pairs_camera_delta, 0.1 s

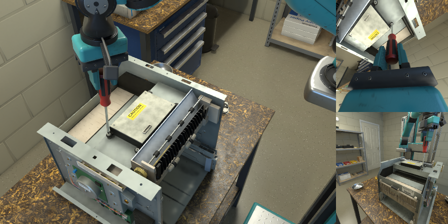R -138 -72 669, -8 69 72, -87 31 -39, 27. Camera 941, 0 -68 -73

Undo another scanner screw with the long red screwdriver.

position x=+2 y=+1 z=+0 rotation rx=-2.2 ry=+20.5 rz=+21.3 grip=-10
